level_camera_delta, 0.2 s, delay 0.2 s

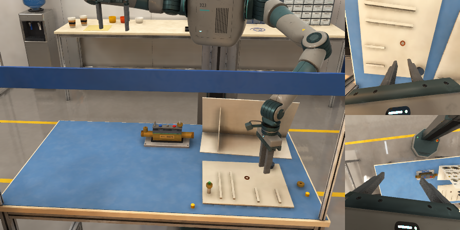R -284 370 1673, 0 100 0, 95 0 -32, 128. L 374 827 1158, 0 100 0, -18 0 98, 37. Base. Camera 889, 0 45 89, 100 0 0

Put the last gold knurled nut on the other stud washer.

R500500500 L604519467500418499500 B500500500
